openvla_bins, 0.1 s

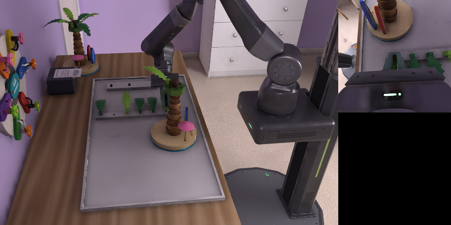R -12 -33 1425, 7 99 -10, -99 6 -11, 11. Base. Camera 838, 2 -82 -57

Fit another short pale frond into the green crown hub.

129 118 122 128 128 128 0 128 128 128
